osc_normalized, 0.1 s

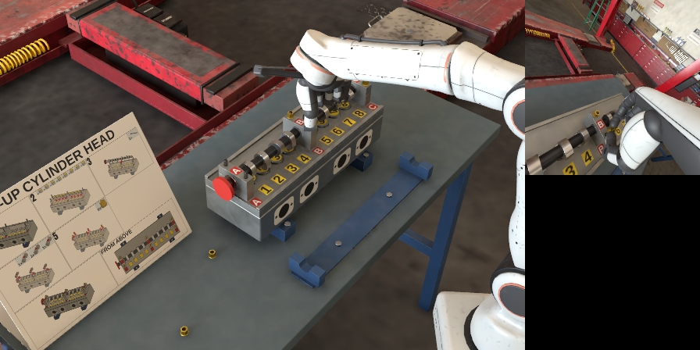R 454 -414 202, -1 -1 -100, -12 -99 1, 1, tips 25 49 154, 26 80 156, 9 64 89, -14 61 79, -31 59 72. Base. Camera 478 805 1178, 5 -73 -68, -100 -7 0

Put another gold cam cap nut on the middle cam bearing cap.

[-0.001, -0.002, -0.012, 0.000, 0.000, 0.000, 1.00, 0.000, 0.000, 0.000, 0.000, 0.000, 0.000, 0.000, 0.000, 0.000, 0.000, 0.000, 0.000, 0.000, 0.000, 0.000, 0.000, 0.000, 0.000]
